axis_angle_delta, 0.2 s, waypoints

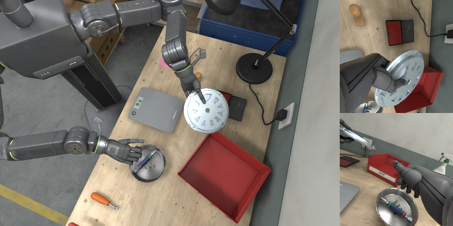R 552 171 123, -1 52 -85, 79 53 32, 0, tips 54 80 67, 19 55 81, 4 56 85, -10 53 80, -26 48 70. L 517 452 189, 98 -4 -21, 19 -29 94, 10, tips 20 -29 104, 15 -53 104, 4 -50 103, -10 -46 101, -23 -51 92. Camera 744 261 845, -34 10 -94, 40 91 -5

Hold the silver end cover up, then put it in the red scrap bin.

right position: 0.0 0.0 0.0; thumb: -0.1 0.1 0.0; index: 0.0 0.0 0.0; middle: 0.0 0.0 0.0; ring: 0.0 0.0 0.0; little: 0.0 0.0 0.0
left position: 0.0 0.0 0.1; rotation: 0.18 -0.98 0.05 0.3; gripper: 0.0; thumb: -0.1 -3.8 -2.3; index: 0.2 2.5 -1.2; middle: 0.1 1.6 -0.9; ring: 0.0 0.0 0.0; little: 0.0 0.0 0.0
